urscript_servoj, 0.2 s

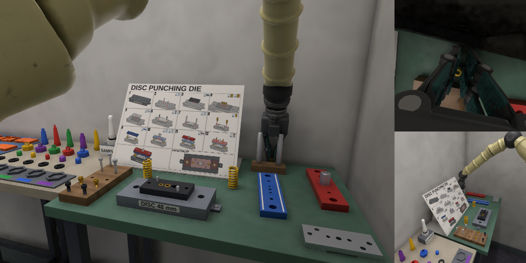R joints 135 31 -9 83 -19 -35 -1, 822 -615 835, 22 -5 -97, -25 -97 -1, 11. Torso joints 522. Base. Camera 21 -429 1114, 97 8 -24, 8 -100 0
servoj([2.3603, 0.5406, -0.1500, 1.4506, -0.3402, -0.6046, -0.0124])
rq_move(229)
set_torso([0.522])
set_base([0.000, 0.000, 0.0000])

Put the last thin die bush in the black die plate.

servoj([2.3992, 0.5323, -0.1601, 1.4511, -0.3368, -0.6413, -0.0148])
rq_move(255)
set_base([0.000, 0.000, -0.0002])
